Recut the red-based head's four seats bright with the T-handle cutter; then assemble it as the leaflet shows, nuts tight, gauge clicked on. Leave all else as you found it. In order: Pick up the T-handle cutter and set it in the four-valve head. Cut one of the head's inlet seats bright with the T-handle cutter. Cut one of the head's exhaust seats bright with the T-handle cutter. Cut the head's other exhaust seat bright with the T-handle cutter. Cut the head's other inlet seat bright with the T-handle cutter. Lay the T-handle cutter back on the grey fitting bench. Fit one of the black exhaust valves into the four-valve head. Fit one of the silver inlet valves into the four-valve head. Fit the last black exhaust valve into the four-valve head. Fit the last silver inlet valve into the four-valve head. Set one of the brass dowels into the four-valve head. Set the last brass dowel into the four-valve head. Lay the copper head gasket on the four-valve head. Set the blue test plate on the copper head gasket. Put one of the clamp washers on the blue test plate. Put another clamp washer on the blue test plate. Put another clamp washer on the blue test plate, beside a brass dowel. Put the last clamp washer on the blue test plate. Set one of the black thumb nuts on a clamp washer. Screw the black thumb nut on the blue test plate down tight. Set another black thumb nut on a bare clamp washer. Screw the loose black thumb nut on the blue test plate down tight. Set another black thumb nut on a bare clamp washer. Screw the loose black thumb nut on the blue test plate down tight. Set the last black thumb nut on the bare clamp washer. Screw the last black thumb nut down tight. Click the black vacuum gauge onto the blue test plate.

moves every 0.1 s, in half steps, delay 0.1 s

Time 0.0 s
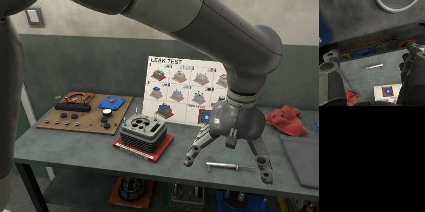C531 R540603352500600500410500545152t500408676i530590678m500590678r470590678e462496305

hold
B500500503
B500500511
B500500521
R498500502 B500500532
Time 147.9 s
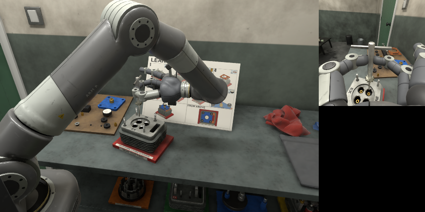C531 R478591440404510525525500597006t500482657i530604672m500511658r470604672e481524373

R564502468495498474500e515496468
R573534462495500466500i500496502r500496502e512502482
R571550464494500460500e501498496
R567556465493500456500e489492506
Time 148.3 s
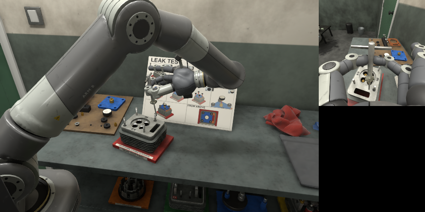C531 R492594432408532524524498597006t500482657i530599675m500511658r470597675e483523369

R569560465494500452500
R569560465492502449500i500498500r500499500
R567560463493502445500
R565560463493502443500
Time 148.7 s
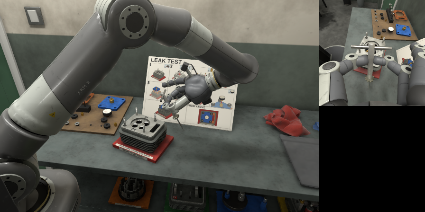C531 R508608425426563522523494597006t500482657i530596676m500511658r470595676e478520370

R565560464491502443500i500499501
R565560464491502443500
R565562464493504443500
R565562463493504445500
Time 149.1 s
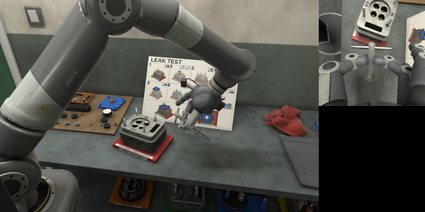C531 R523622417457589518522490597006t500482657i530595676m500511658r470595676e471514371

R565562464493504447500
R565564464494504452500
R565566464495504454500
R560566466496504458500
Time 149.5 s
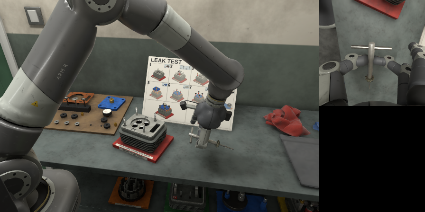C531 R538636409492599515521487597006t500482657i530595677m500511658r470595676e467512372

R554564468497504467500
R544558474497504475500
R528550483497502483500
R512540492498500489500
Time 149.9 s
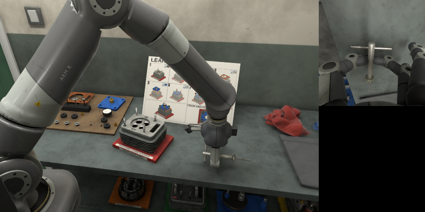C531 R549648403512598513521485597006t500482657i530595677m500511658r470595676e470515374

R503532496
R498522498500500498500
R498510500
hold
